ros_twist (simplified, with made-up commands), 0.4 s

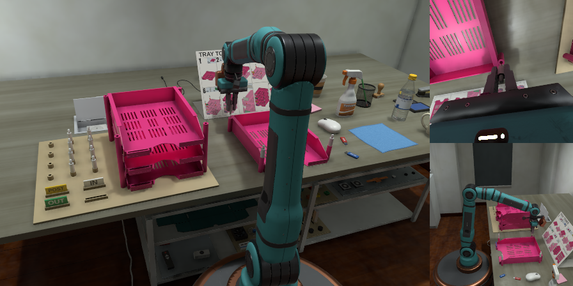R 634 -170 112, 0 0 -100, 14 99 0, 14. Camera -483 514 734, 75 -41 -52, -46 -89 4

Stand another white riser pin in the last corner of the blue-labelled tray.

twist: {linear: {x: -0.001, y: -0.001, z: -0.047}, angular: {x: 0.00, y: 0.00, z: 0.00}}
gripper: {position: 0.001}
